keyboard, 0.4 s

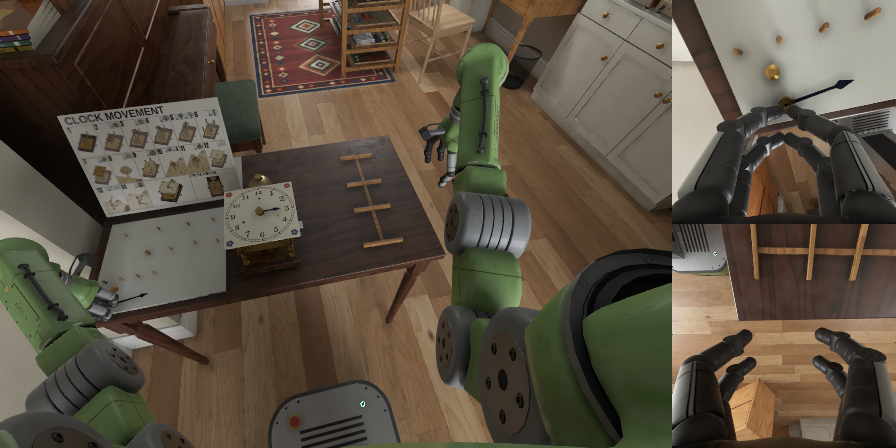R 270 534 537, 0 100 0, -22 0 98, 70, tips 19 -43 147, 18 43 147, -18 43 147, -18 -43 147. L -575 718 236, 0 100 0, 100 0 -5, 3, tips 19 10 147, 18 -9 147, -18 -6 147, -18 7 147. Base. Camera 747, 0 82 57, 100 0 0

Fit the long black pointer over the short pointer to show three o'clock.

R> x1 L> a1 r5 x3 thumb 0 -5 -3 index 0 7 -4 middle 0 7 -4 ring 0 -7 -4
